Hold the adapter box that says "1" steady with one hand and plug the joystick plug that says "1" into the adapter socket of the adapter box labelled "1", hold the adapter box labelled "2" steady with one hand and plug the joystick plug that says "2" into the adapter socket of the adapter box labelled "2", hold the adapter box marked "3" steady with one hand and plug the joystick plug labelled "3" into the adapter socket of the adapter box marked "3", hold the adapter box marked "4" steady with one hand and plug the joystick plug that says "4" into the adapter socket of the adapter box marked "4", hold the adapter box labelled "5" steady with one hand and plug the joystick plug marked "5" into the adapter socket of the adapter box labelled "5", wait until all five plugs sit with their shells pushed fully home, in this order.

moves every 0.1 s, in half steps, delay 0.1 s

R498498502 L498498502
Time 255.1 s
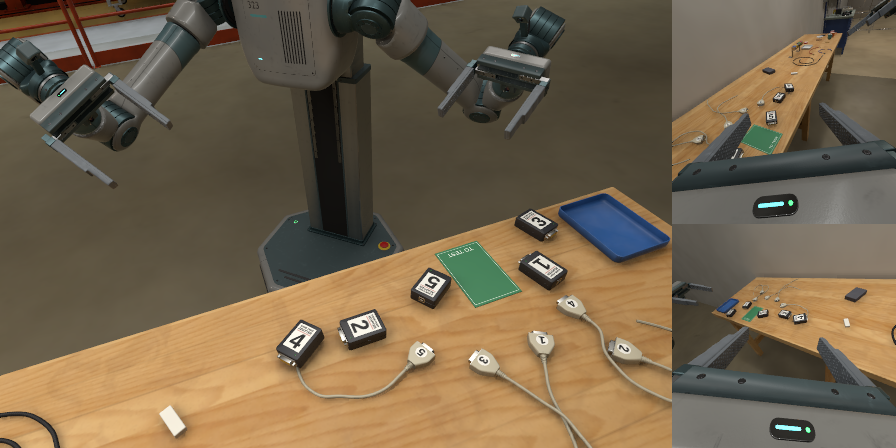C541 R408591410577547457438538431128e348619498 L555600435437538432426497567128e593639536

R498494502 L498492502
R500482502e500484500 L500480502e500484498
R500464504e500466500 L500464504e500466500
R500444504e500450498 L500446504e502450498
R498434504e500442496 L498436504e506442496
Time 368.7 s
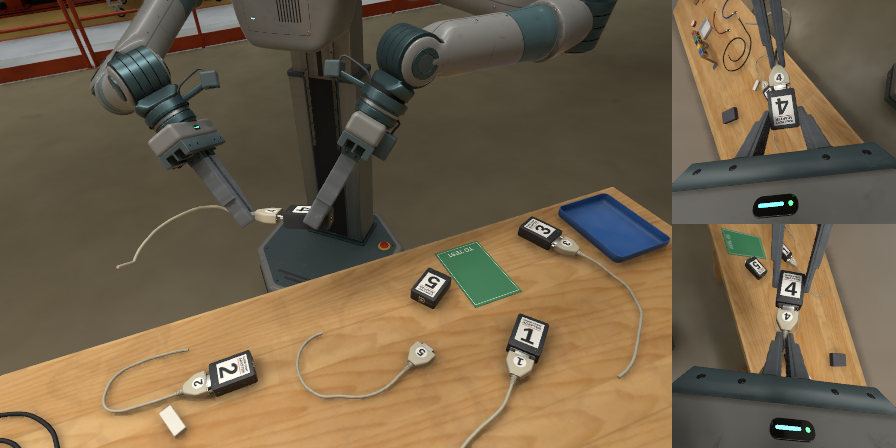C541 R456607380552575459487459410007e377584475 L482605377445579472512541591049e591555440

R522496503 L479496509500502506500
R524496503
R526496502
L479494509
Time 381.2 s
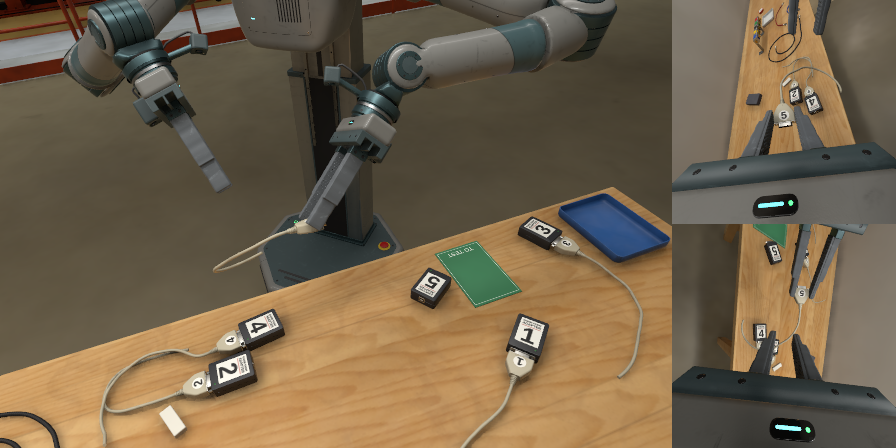C541 R449593382545577455522441422030e368573474 L478603374444560443469548582038e595560446

R511520489 L420496537481512491500
R510516493 L445502519490508495500
R508510496 L466504508494504496500
hold
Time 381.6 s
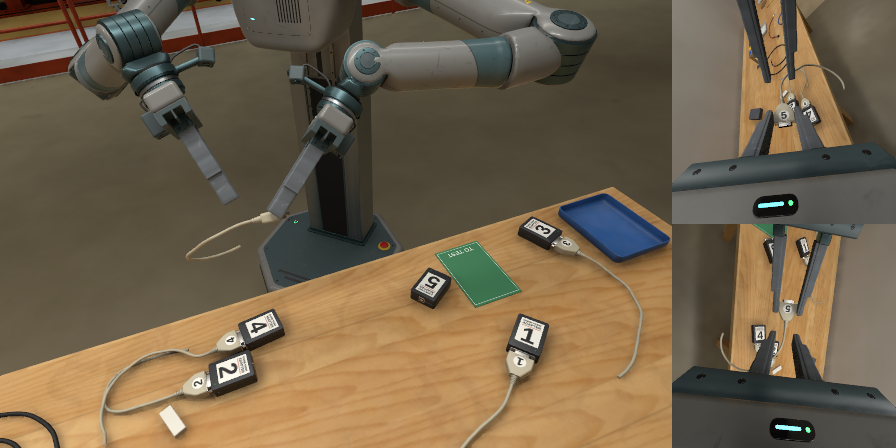C541 R451597380546577455522441422030e371574474 L465603379443557441477558578038e587567439

L494500502
hold
hold
hold
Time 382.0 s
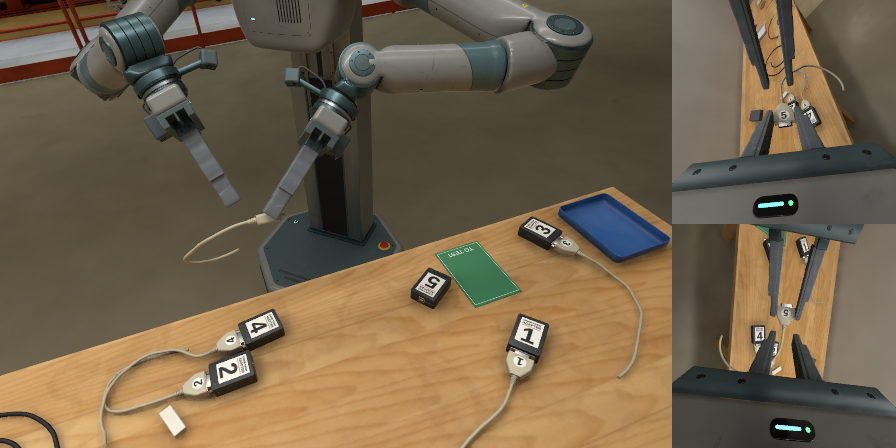C541 R452597380545577455522441422030e372575473 L464603379443557440477559578038e585569438

L498498502
hold
R500500502
R504504500
R510514495
R514522491500498502500
R517528487
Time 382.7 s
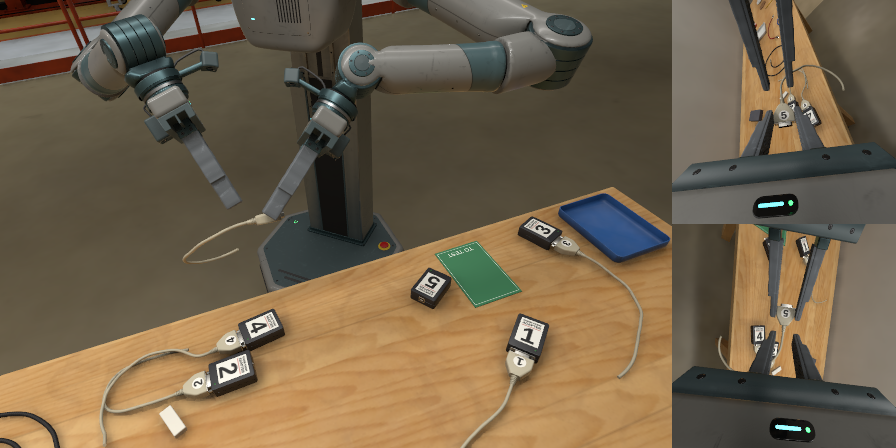C541 R452598379545577455522441422030e372575473 L464603379444557440477559578038e585569438

R519528485
R517526487
R514522491
R510514495
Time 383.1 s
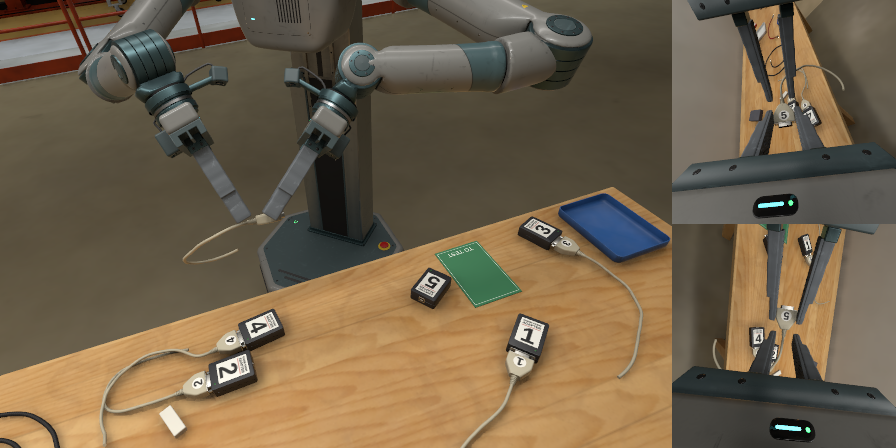C541 R455603377545577456523442422030e376576472 L464604379444557440477559578038e585569438

R506508498
hold
hold
hold
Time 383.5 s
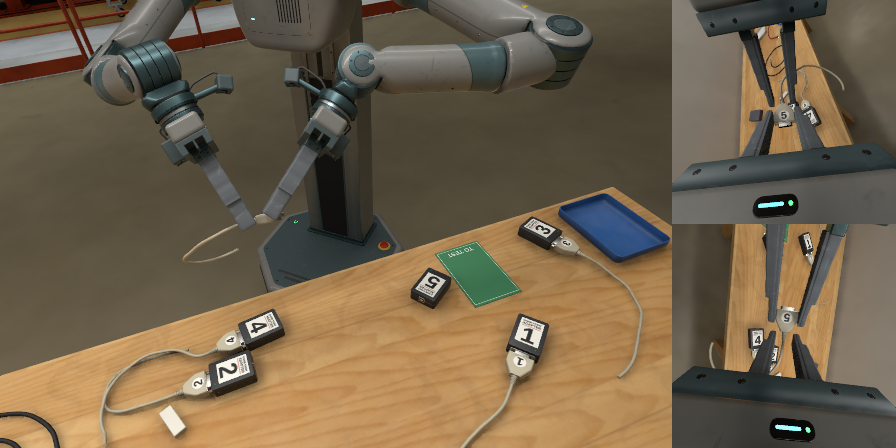C541 R457606375545577455523442422030e378577472 L464603379443557440477559578038e585569438

R500498504500500500470
hold
hold
hold
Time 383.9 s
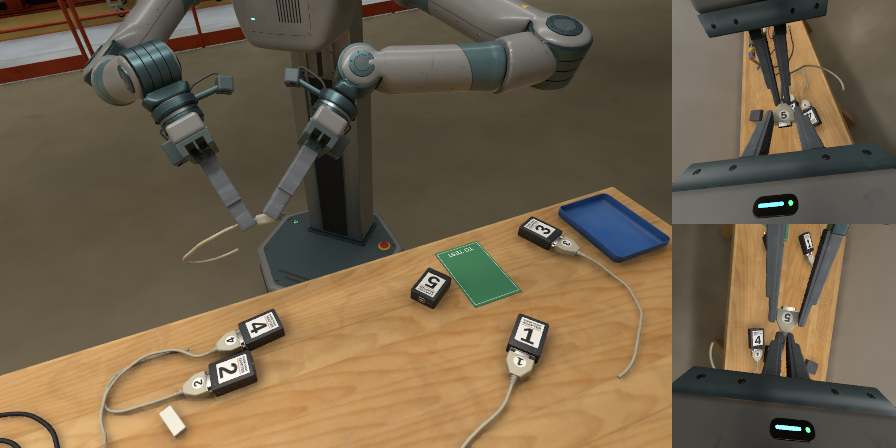C541 R457606375545577456523442422008e378577472 L464603379444557440477559578038e585569438

hold
hold
L498498504500502500524
hold
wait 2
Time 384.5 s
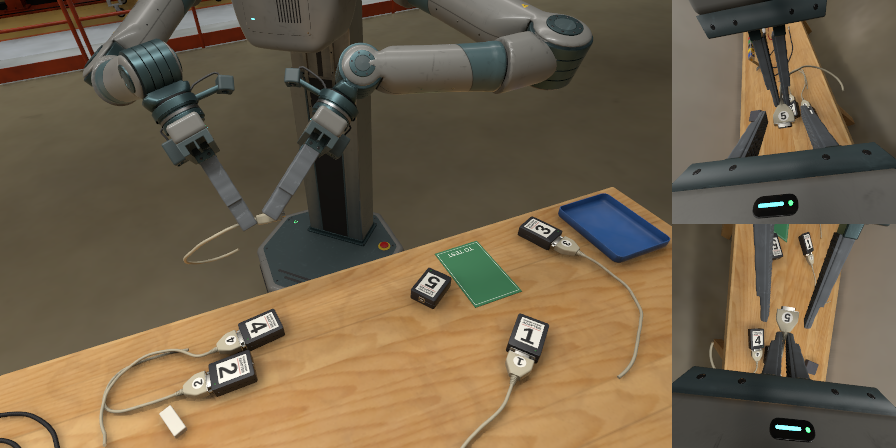C541 R457606376545577456523442422008e378577472 L464603379443557441478559578062e585569438

L502496504
L506492508
L515484517
L528474528
L546468537500498500500
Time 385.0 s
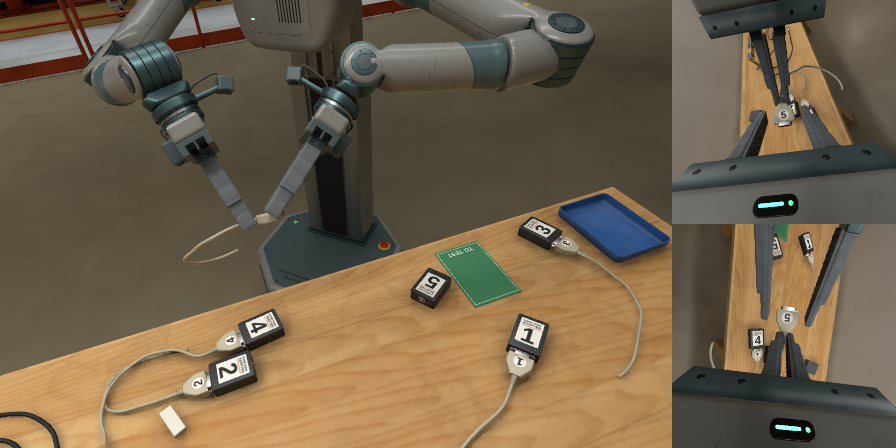C541 R457606375545577456523442422008e378577472 L465603380443557441478559578062e586568439

L565468546
L579480545506496502510
L588498537512492501500
R498496502500502498500 L590520525520486503500
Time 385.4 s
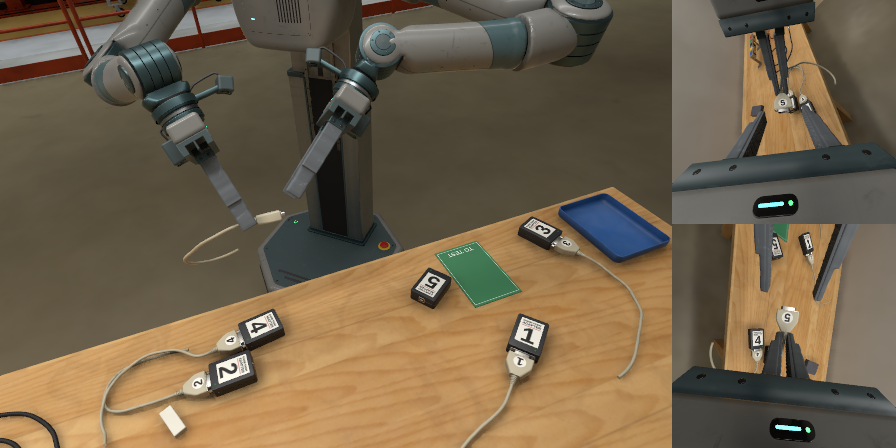C541 R457606376545577456523442422008e378577472 L475598386444557440477558578072e595561446

R498496502502504496500 L589544513528482502500
R498496502503510490500 L586560503534478504500
R500496502507514482500 L584570497536474504500
R502496502509520475500 L584574497536472504500
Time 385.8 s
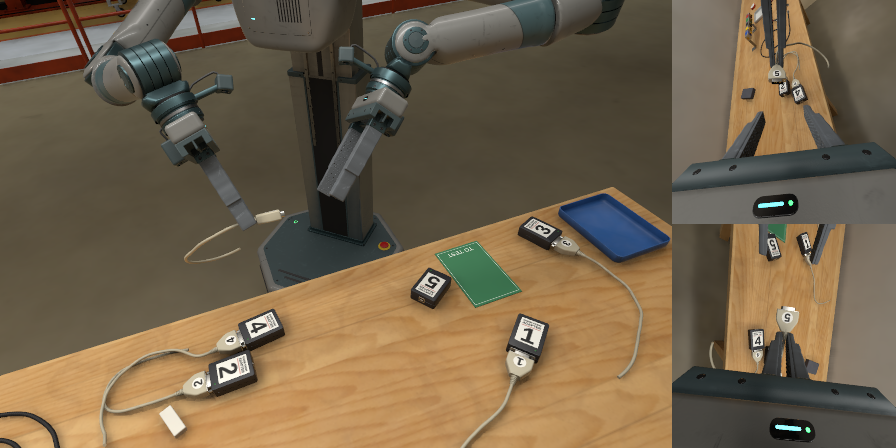C541 R457605375546577455520442421008e378577472 L489604389448564444468546583072e604552455

R502496502512524471500 L584574497534470502500
R502494502514526467500 L586574497534470500500
R502494502516526467500e509538516 L584574497534468500500
R502494502516526465500 L584574497534468500500
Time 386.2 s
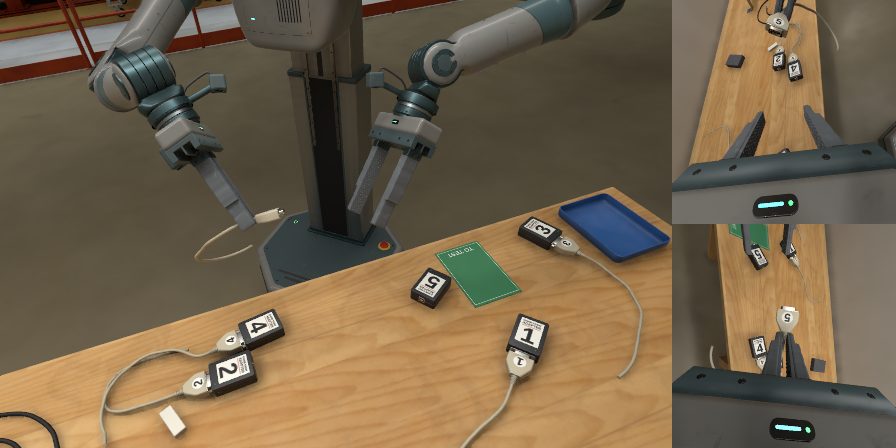C541 R457605375551572454501446416008e377582474 L504617388455574450454528584072e607548460

R502496502516526467500 L584574499532468500500
R502494502516526467500 L584572499530466498500
R502494502518526467500 L586572499530466498500
R502494504518524467500 L582568497528466496500
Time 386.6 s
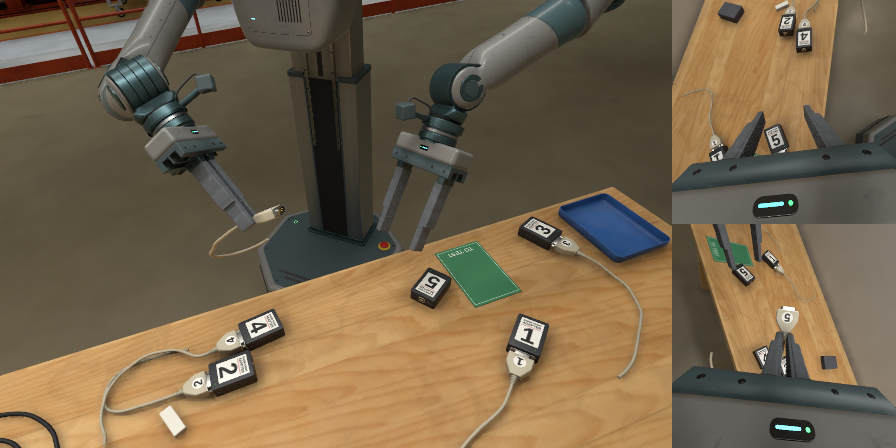C541 R458605375558566453479456413008e378588477 L518630387463583458438512578072e609546462

R502494504516520469500 L576564498526468496500
R502496504515516475500 L560552498522474497500
R500496502509512481500 L544536499514480497500
R500496502505508488500 L526520500508488498500
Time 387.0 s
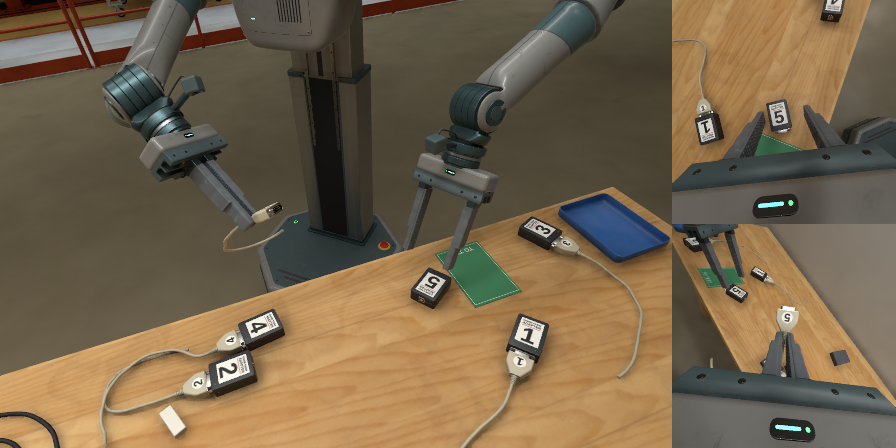C541 R458604375563561452461470413008e379593479 L530641387471589465425502566072e609546462

L514510503
hold
hold
hold
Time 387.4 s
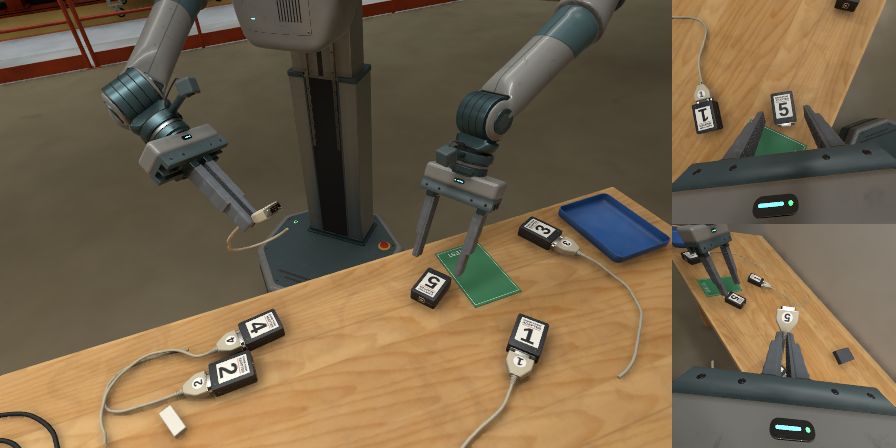C541 R458604375565558451457475413008e379594480 L534644387473591467422500562072e609547462

L496506498
L492516494
L487534489
L483550483
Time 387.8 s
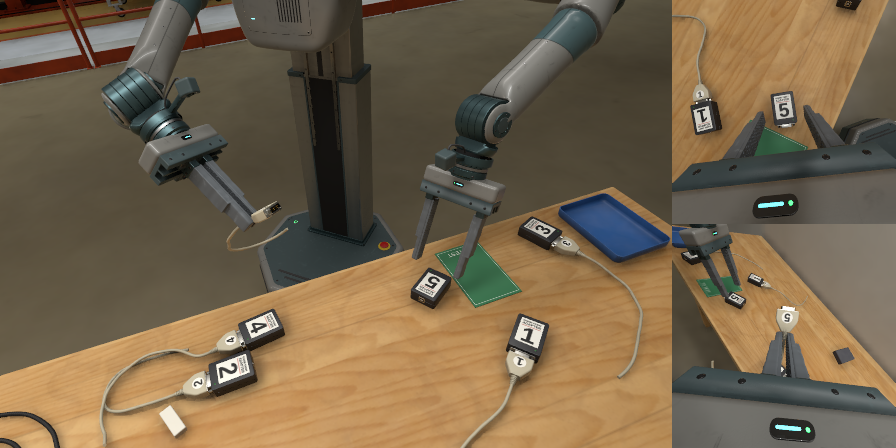C541 R458604375565559451457475413008e379594480 L533646386474591467422500562072e608548461

L483556481500498500500
L483554483
L487540487500498498500
L492524494
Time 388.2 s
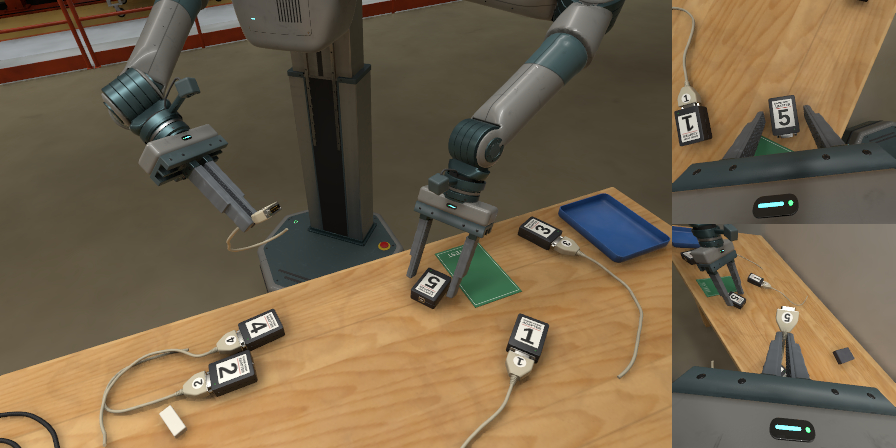C541 R458604375564559451457475413008e379594480 L531655382474591467422500562072e605555457

L496510498
hold
hold
L498498502500500500460
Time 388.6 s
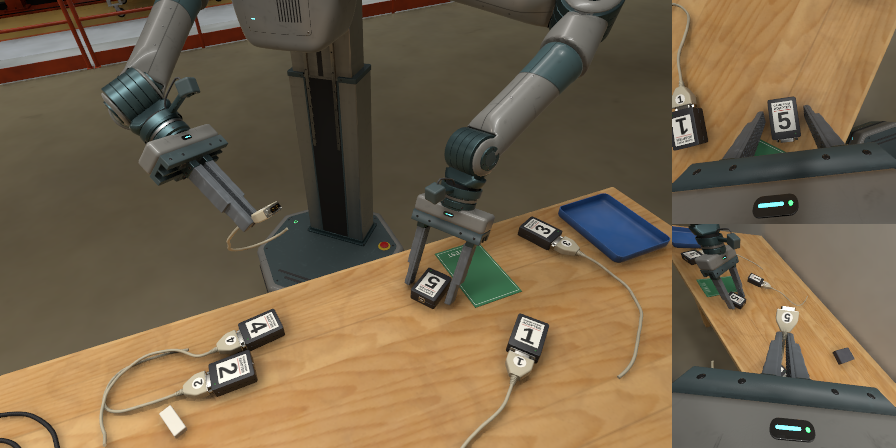C541 R458604375565559451457475413008e379594480 L530657381475591467421500562072e604558456

L498498502500500500460
L498498502500500500460
L498496504500500500490
L498496502500500500490
R500496504502502496500 L500492502500500500490
R500496506506504494500 L500486502
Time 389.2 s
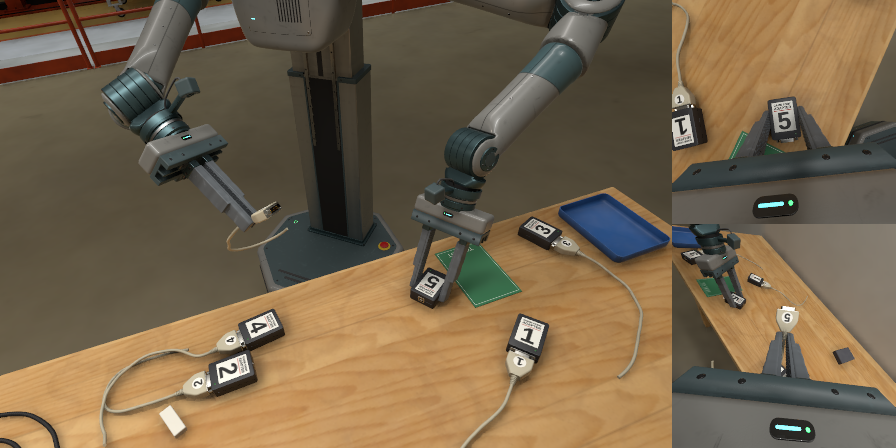C541 R458604375565559451457475413008e379594480 L530657382475591467421500562049e604558456

R503494510509508485500 L500474502
R505492514513512479500 L498464504
R505492518516516473500 L496454502500498504500
R507492520520518467500 L492446502500496506500
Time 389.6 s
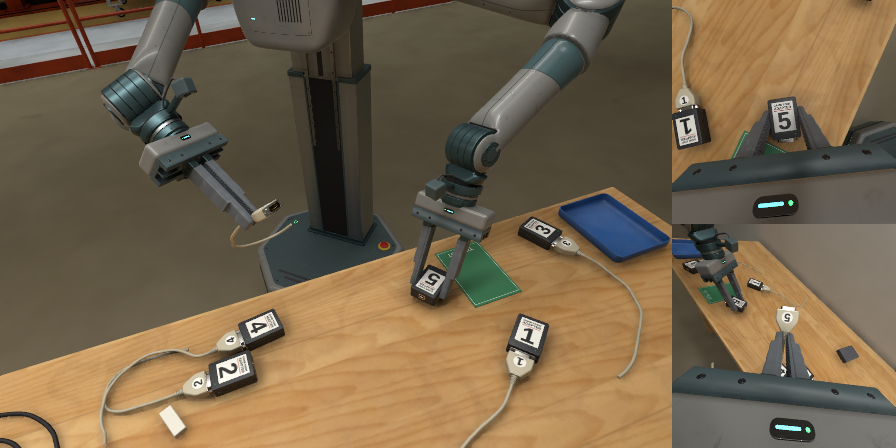C541 R459604376566556451452482414008e380596481 L530654381475591467421500562049e604557456

R507492520524518465500 L488442499503490512500
R507492520526518462500 L482442497503486516500
R507490520526518462500 L478442495505484522500
R507490520526518462500 L474442496505482524500
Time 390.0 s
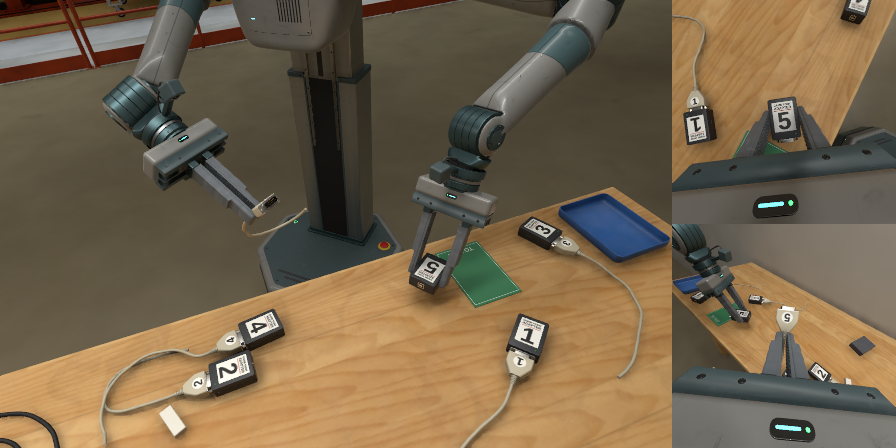C541 R460603379571550451442503419008e381602484 L529646381471590467419495558049e606553458

R507490520526516462500 L474442494508480526500
R507492520526514462500e525536521 L472442496508480526500
R507490520526514462500 L470444494510480527500
R509492521528514464500 L465446492510480525500
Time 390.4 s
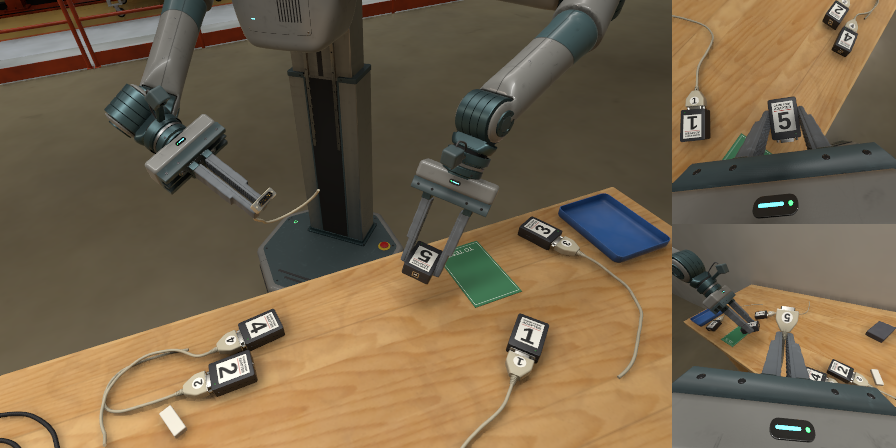C541 R461602381577541451438528427008e383608488 L525637380462586467414481548049e607550459

R507490522528512464500 L457452488510480525500
R507492522530512464500 L451456487510482525500
R505492520530510462500 L443460485512482527500
R507490520530510462500 L441462483512482527500e485516479
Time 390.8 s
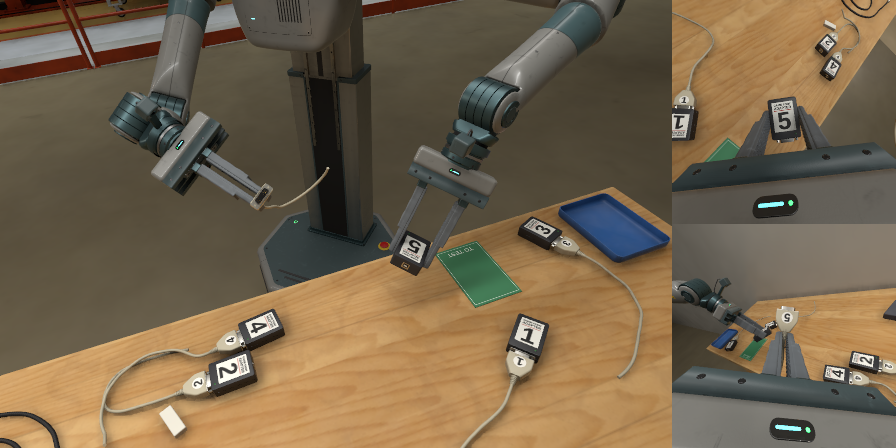C541 R463601384581533451441552438008e386613492 L518629378454582467413466537049e607549459

R507490520530508464500 L439464484512482527500
R507490522530508464500 L437464484512482525500
R505490522530506464500 L437464484514482525500
R507490522530506464500 L439466484514482525500
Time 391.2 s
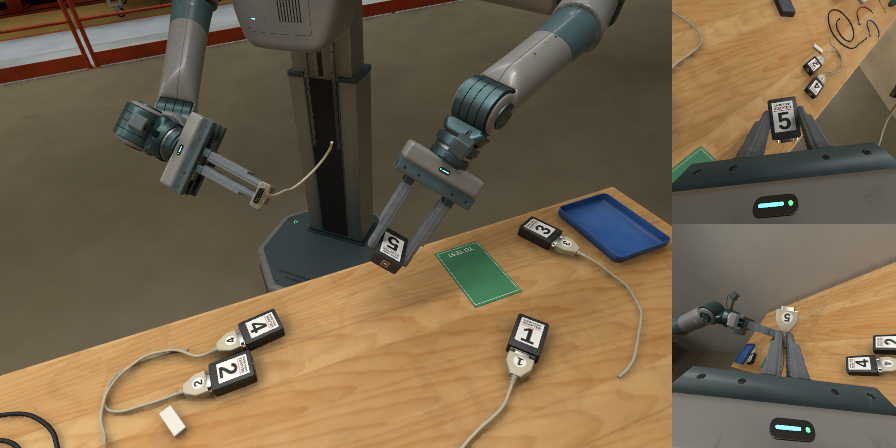C541 R464600387584525452451573452008e390618495 L508623374445576467417451525049e604552455

R507490520532504464500e531522516 L439468484514484525500
R507490520532504464500e533520516 L441472483516484527500
R505492522532502464500 L441476485516486527500
R505490522532502464500 L443480485516486527500
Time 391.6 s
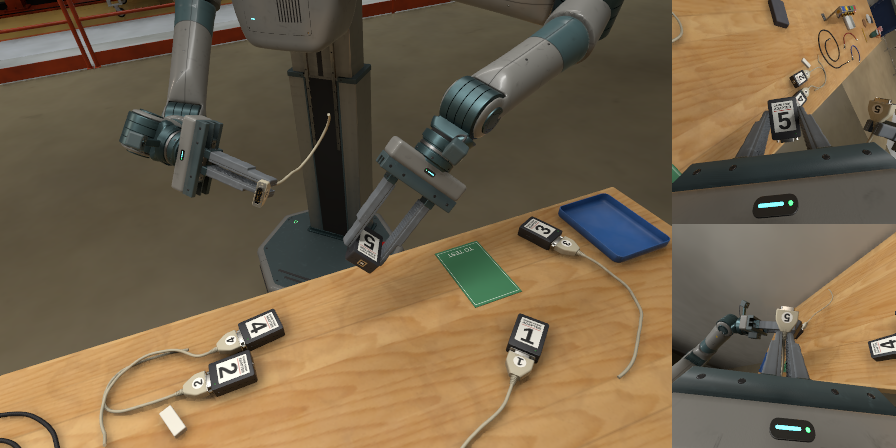C541 R465598390587516453467589469008e394622499 L498618371437571467423437513049e601556452

R505490522532500464500 L443484485516486525500
R505490522532498464500 L445488485517486525500
R505492522532498466500 L445488485517486525500
R505492522532498466500 L447490485517486525500
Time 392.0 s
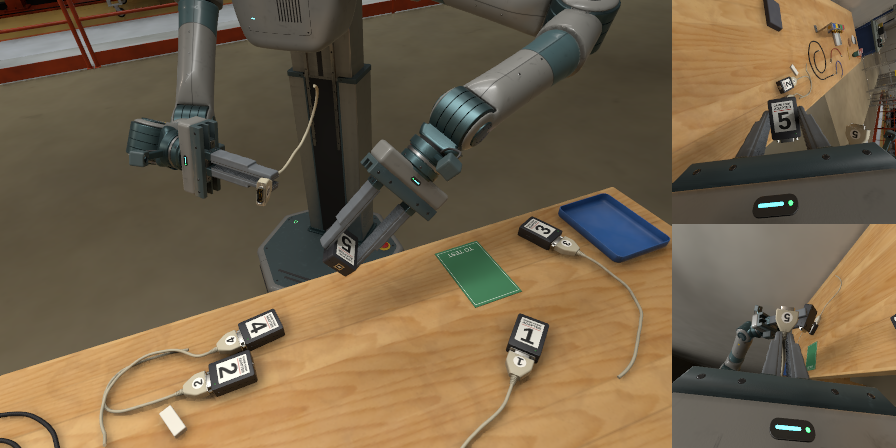C541 R466597393589507455486598487008e398625502 L489616368430564468433426500049e597560448

R505490522534496466500 L447490487519486525500
R507490522534494466500e531512512 L447488487519488525500
R505490520534494466500 L445488487519488525500
R505490520534494466500 L445488485519490525500
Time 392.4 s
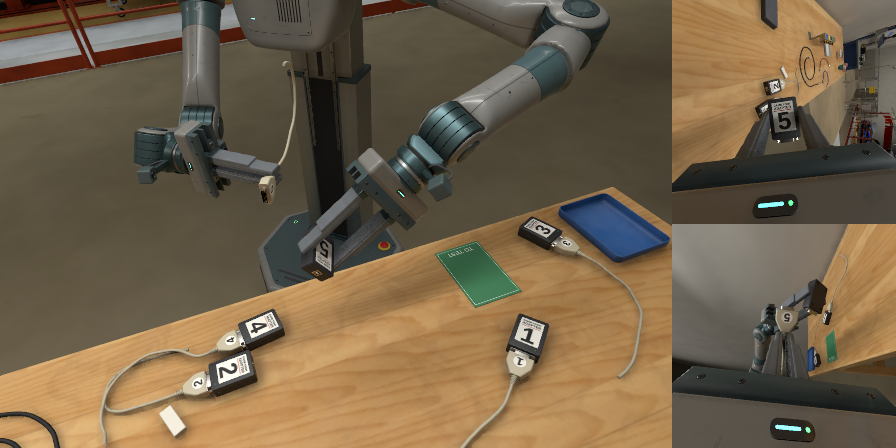C541 R467596396590498457505600506008e401628505 L480615365423556469445418487049e593565445

R505492520532492468500 L445488485519490525500
R505492516530492468500e508506508 L447488487519490525500
R504498504526492472500e498498498 L451488493519492523500
R503504490521494479500 L458486500517492519500
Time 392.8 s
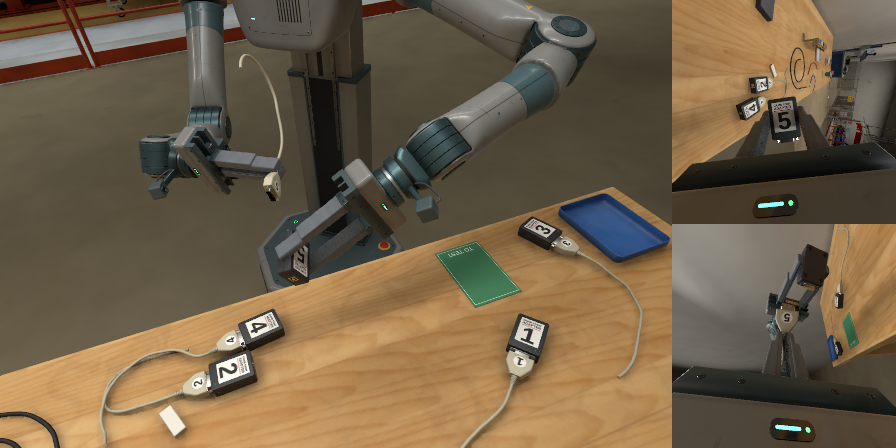C541 R468595399591489459523594526008e405630507 L472613362417548471458413474049e587571441

R500508474513496487500 L469484510513494515500
R500512464508498494500 L479484517509496510500
R500512466 L489486521
R498508474 L495488520
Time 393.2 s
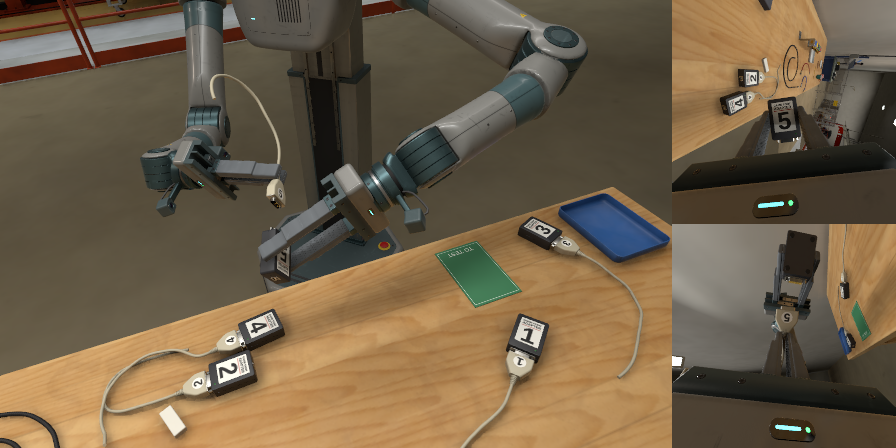C541 R468597395591484461531588535008e405628505 L466612362414543471468412465049e585574440

hold
R498500496
hold
hold
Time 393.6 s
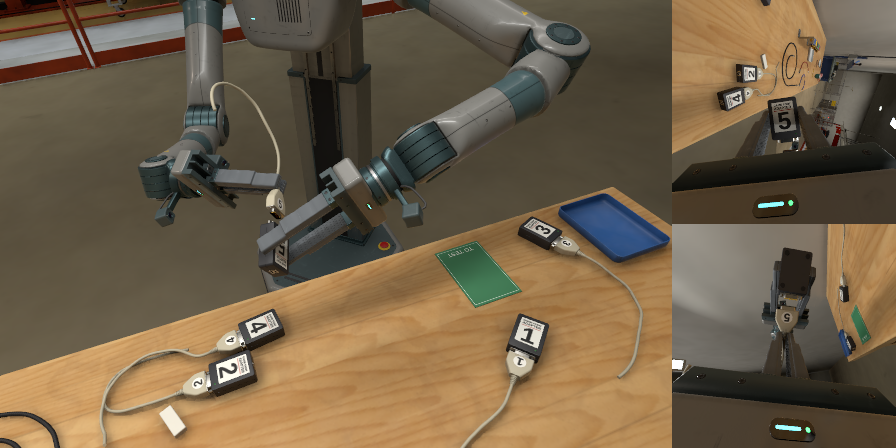C541 R468598392590484460531588536008e405626502 L465610365414542472469412464049e586573441

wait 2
L498496504
R500498502
R500500500502500498500
R500500496
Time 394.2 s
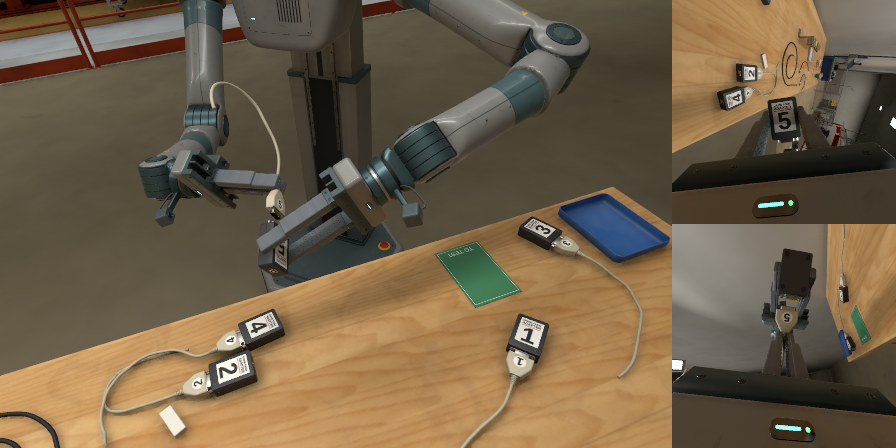C541 R468598392590484460531588536008e405626502 L465610365414542472469412464049e586573441

R500502492504498498500
R501502488
R501502488
R499502490
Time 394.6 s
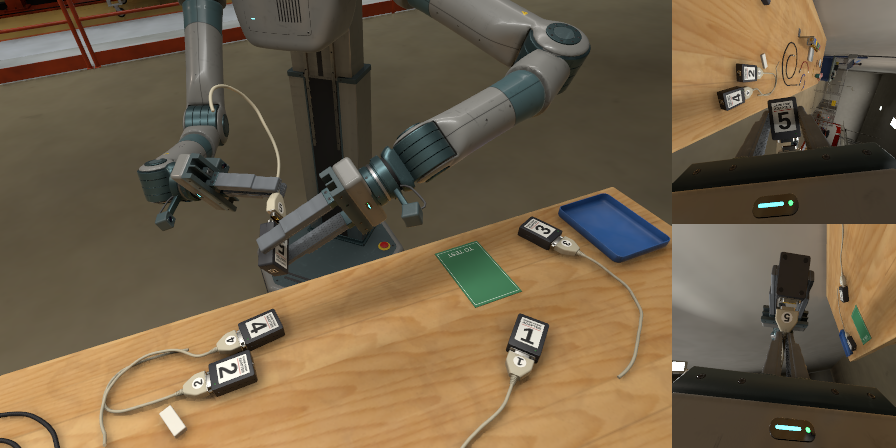C541 R469599390591484461532587538008e406624501 L465610365414542472469412464049e586573441

R498502492 L498496506
R498502494502502502500 L498494508500502500500
R498502494 L499494510
R498504492 L497492514502504502500
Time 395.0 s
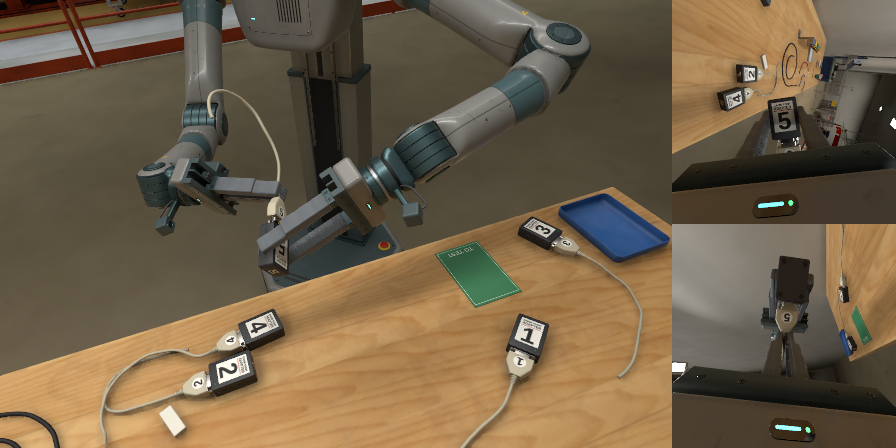C541 R469599388591484461532587538008e406623499 L465610364414542471469412464049e586573441

R497504488500504502500e494492492 L497492516
R495506486500506502500e488492493 L495492520
R495508484e484492493 L495490522502506502500
R493510482502508502500e483492491 L494490526502508502500
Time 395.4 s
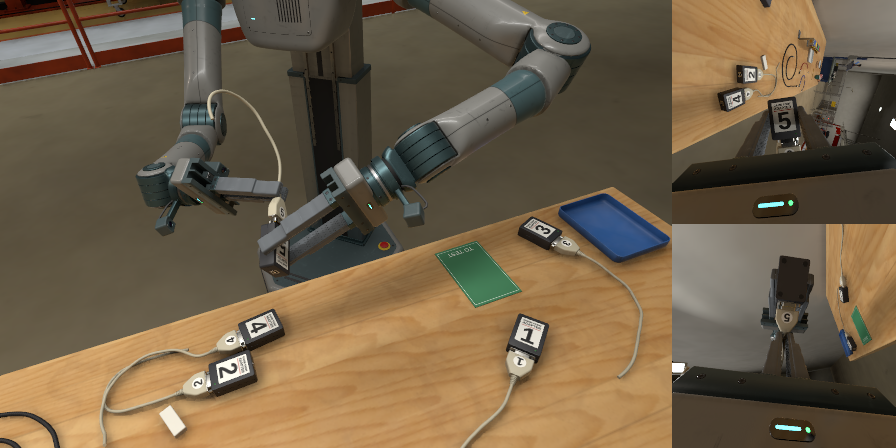C541 R469599388591484462531587538008e405622498 L466610364414542471469412464049e586573441

R493510480 L494488528
R493512478
R491512477 L494488530
R491514477
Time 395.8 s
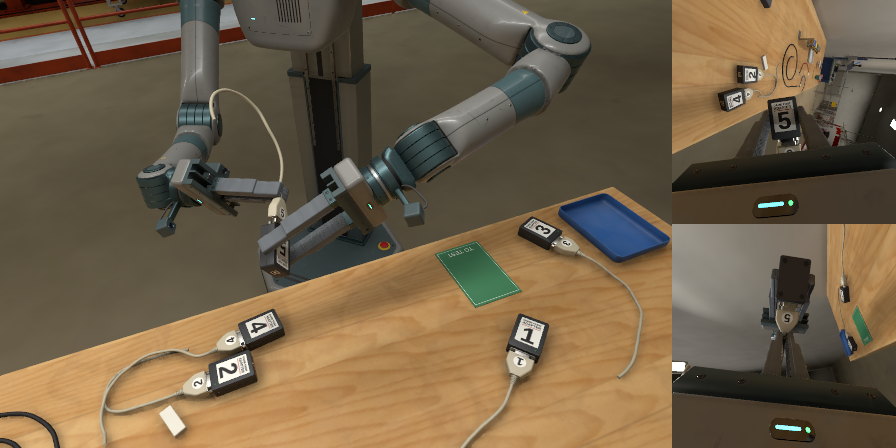C541 R470599388591483462532587538008e403622498 L466611364414542471469412464050e586572441

hold
R491510486502508504500
hold
hold
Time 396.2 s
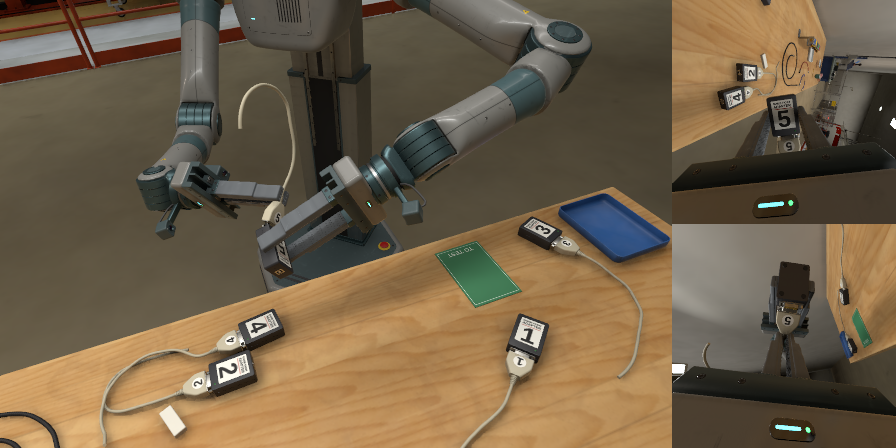C541 R470600386591484461532587538008e403621497 L465610365414542471469412464049e587572441

hold
hold
hold
hold
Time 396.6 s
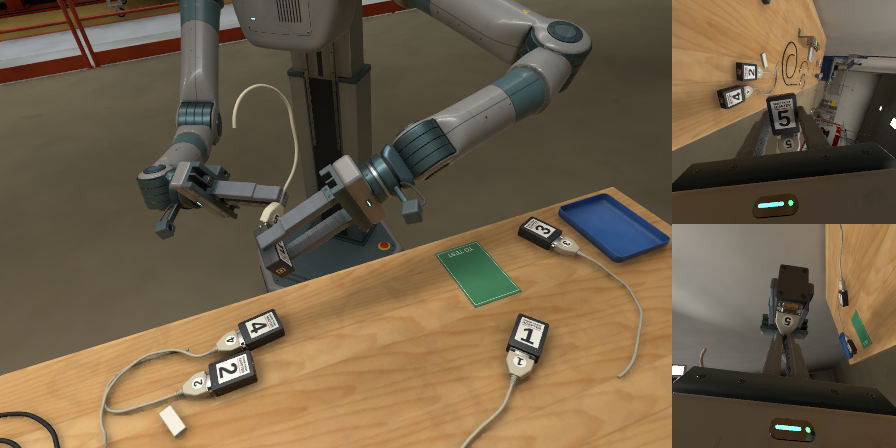C541 R469600386590485460532587538008e403621497 L465610366414542472469412464049e587572441

hold
hold
hold
R494506496500500500500 L497492516502508504500
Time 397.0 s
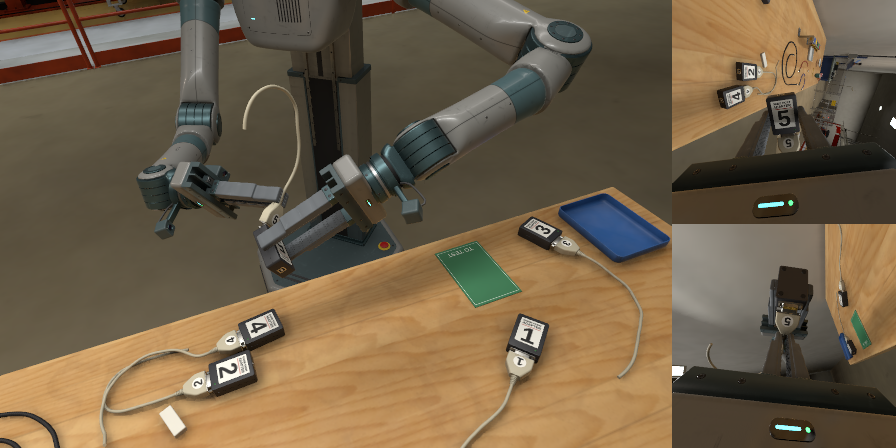C541 R469600385590485460532587538008e403621497 L465610366414542472469412464049e587572441

R492504498498498498500 L497492516504512506500
R494504500496492498500 L497494514506516506500
R494502502494488496500 L499494512506518508500
R494500504494484496500 L499494512506520508500
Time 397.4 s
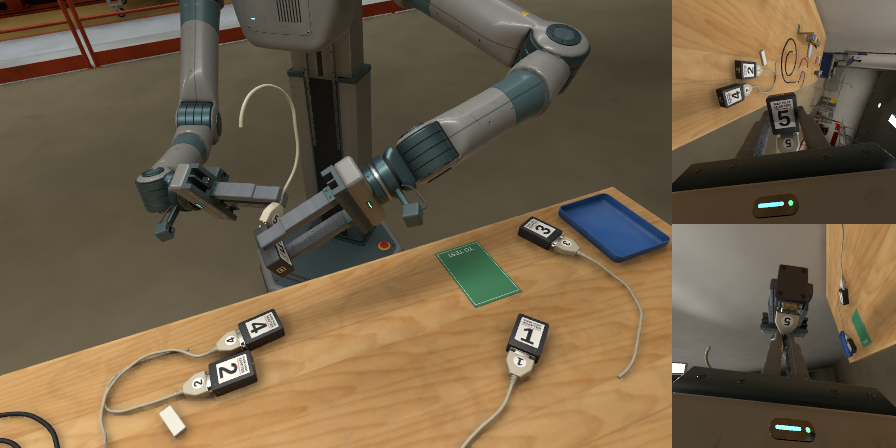C541 R469600386591483462532587538008e403620496 L465610366412541475469412464049e586574441

R494498506492484494500 L499492512506520508500
R494498508492484494500 L499494512506520508500
R495496510492482492500 L499494512506518508500
R495496510492482492500 L499494510506518508500
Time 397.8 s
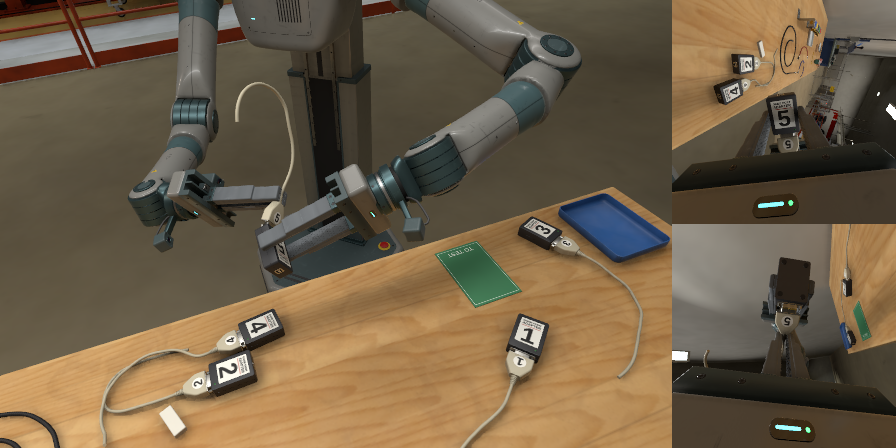C541 R469600387594479472531588537008e403616491 L465610366409539484469412464049e583578440

R495494510492482492500 L498494508506518508500
R497494512492482494500 L500496506506518508500
R497494512492480494500 L500496506506518508500
R497494512490480495500 L500496504504516506500
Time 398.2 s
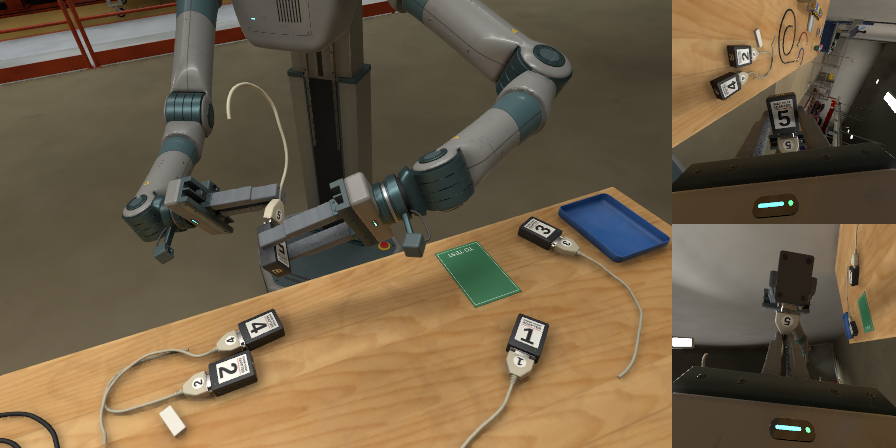C541 R468600388595474483531588537008e403608485 L465610367407535494469412464049e579581439

R497492514490482493500 L500494502504514506500
R497490516494488494500 L500496502504512506500
R499490516e510428459 L500496504504510504500
Re505466482
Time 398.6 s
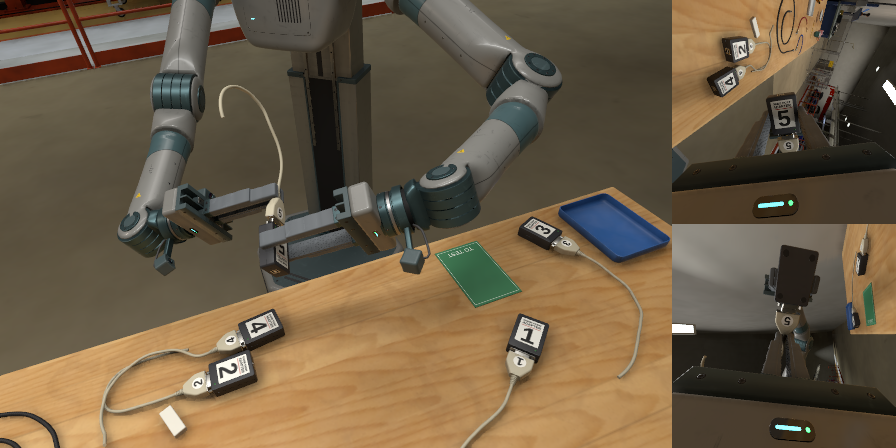C541 R468600389595469494531588535008e405592474 L466609367405532504469412464049e575583437

L498494504500504502500
hold
hold
L500498502500500500500
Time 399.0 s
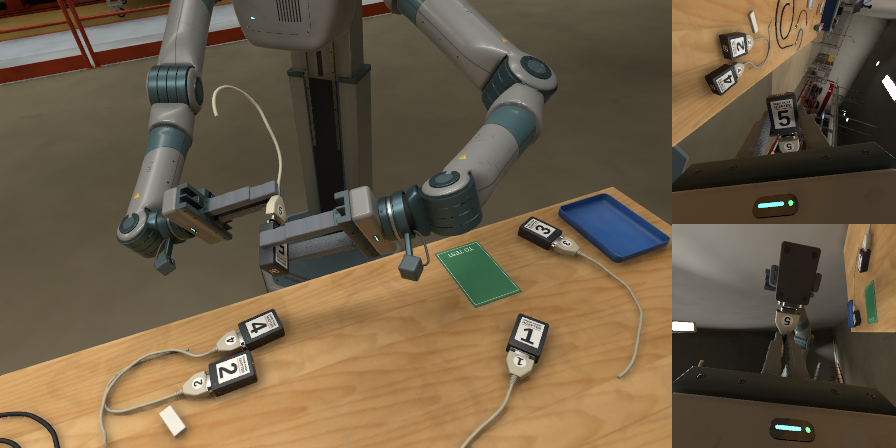C541 R468599390595469496530588535008e406588472 L465609367405531507469412464049e573584436

hold
hold
hold
hold
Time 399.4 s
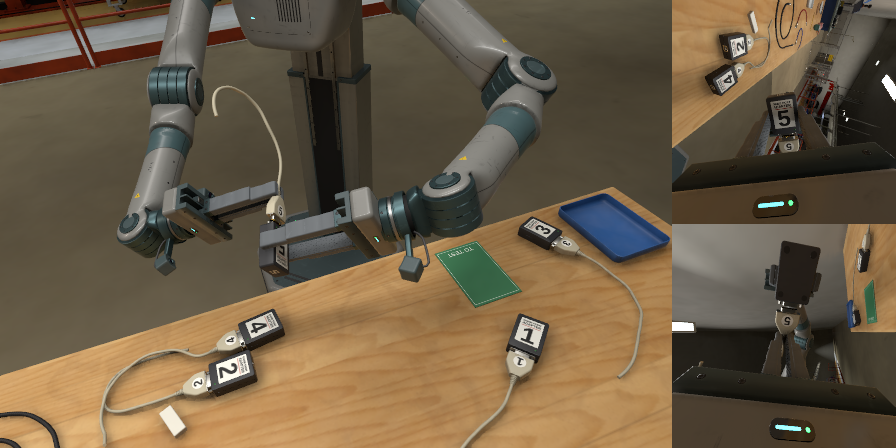C541 R468600390595469496530588535008e406589472 L466609367405531507469412464049e573584436

R499494512498498500500
R499492514e500490492
R499492514e500496494
R497494514500498498500e498502502
R497494514
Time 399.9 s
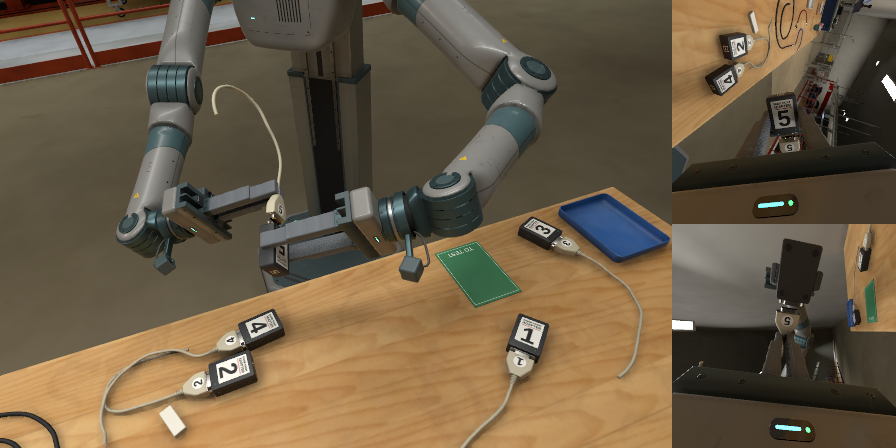C541 R468599390595469497530589535008e406588472 L466610367405531507469412464049e573584436

hold
hold
hold
hold
